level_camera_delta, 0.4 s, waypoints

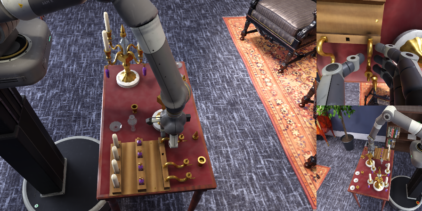R 71 857 521, 0 100 0, -10 0 99, 21, tips 0 -23 176, 30 21 179, 0 21 178, -30 21 178. Base. Camera 917, 2 78 63, 100 -2 0

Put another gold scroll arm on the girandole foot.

R500510500499500500487t500510497i500493498m500493498r500493498 B500500500
